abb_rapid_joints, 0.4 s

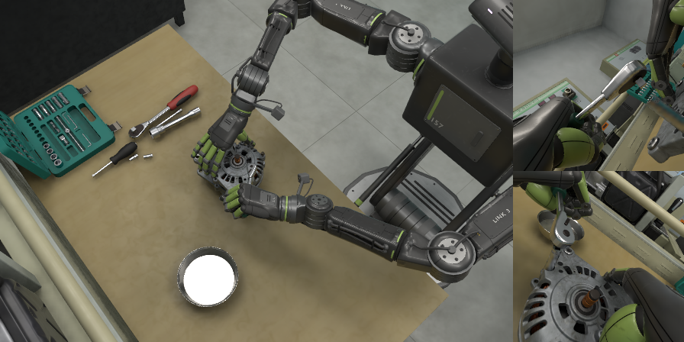R joints 80 80 -84 109 71 -45 32, 501 -358 847, 10 12 -99, 99 10 12, 96, tips 24 -27 117, 23 114 120, 3 119 121, -15 123 112, -39 123 84. L joints 79 -2 -97 67 147 28 -78, 615 -238 904, 68 -47 -56, -26 55 -79, 0, tips 24 -67 106, 21 -45 62, 6 -40 64, -10 -39 62, -18 -34 50. Torso joints 298. Camera 855 181 1968, -30 -37 -88, -76 65 -1
T_ROB_R: MoveAbsJ [79.9,79.9,-83.9,109.2,70.8,-45.4,32.2], vmax, fine, tool0;
T_ROB_R: g_MoveTo 96.0;
T_ROB_R: Set_thumb [24.1,-26.7,117.0];
T_ROB_R: Set_index [22.9,113.7,120.2];
T_ROB_R: Set_middle [2.8,118.7,120.7];
T_ROB_R: Set_ring [-14.9,123.1,112.3];
T_ROB_R: Set_little [-38.8,123.4,84.3];
T_ROB_L: MoveAbsJ [78.8,-1.9,-97.3,67.3,147.5,28.2,-78.0], vmax, fine, tool0;
T_ROB_L: g_MoveTo 0.0;
T_ROB_L: Set_thumb [24.3,-67.0,105.9];
T_ROB_L: Set_index [21.2,-45.2,62.1];
T_ROB_L: Set_middle [5.6,-40.2,63.8];
T_ROB_L: Set_ring [-10.1,-38.7,61.5];
T_ROB_L: Set_little [-17.8,-33.7,49.5];
Set_torso [298.0];

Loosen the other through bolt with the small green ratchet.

T_ROB_R: MoveAbsJ [79.7,79.6,-84.0,108.8,70.2,-45.1,32.8], vmax, fine, tool0;
T_ROB_R: Set_thumb [16.0,-11.7,123.0];
T_ROB_R: Set_index [31.8,92.9,126.2];
T_ROB_R: Set_middle [-1.6,98.9,125.2];
T_ROB_R: Set_ring [-25.8,102.0,119.3];
T_ROB_R: Set_little [-38.8,123.3,84.4];
T_ROB_L: MoveAbsJ [79.0,-2.0,-97.4,67.2,147.9,28.1,-78.1], vmax, fine, tool0;
T_ROB_L: Set_thumb [25.8,-84.0,90.5];
T_ROB_L: Set_index [20.2,-40.4,60.2];
T_ROB_L: Set_middle [5.7,-40.3,63.8];
T_ROB_L: Set_ring [-11.1,-40.9,58.3];
T_ROB_L: Set_little [-16.0,-36.4,49.2];
